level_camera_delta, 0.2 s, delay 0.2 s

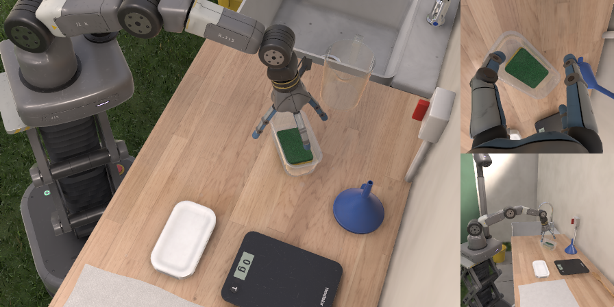R 189 1112 830, 29 95 -12, 22 -19 -96, 123, tips 0 -68 123, 62 0 129, 0 68 123, -96 0 108. Camera 1224, 3 83 56, 100 -3 0

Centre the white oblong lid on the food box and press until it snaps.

R463500466499486510499t500500500i485500502m500500500r500500500
